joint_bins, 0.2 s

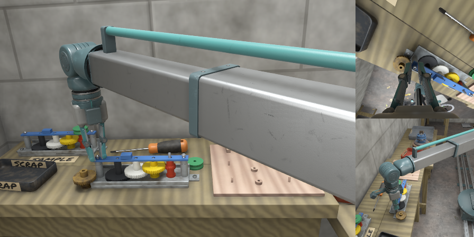R joints -46 93 255 255 0 -93 -167, 724 696 66, 0 0 -100, 54 -84 0, 15. Torso joints 634. Base. Camera 104 440 381, 93 8 -35, 7 -100 -5

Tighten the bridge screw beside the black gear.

128 128 128 128 128 128 128 40 128 128 128 128
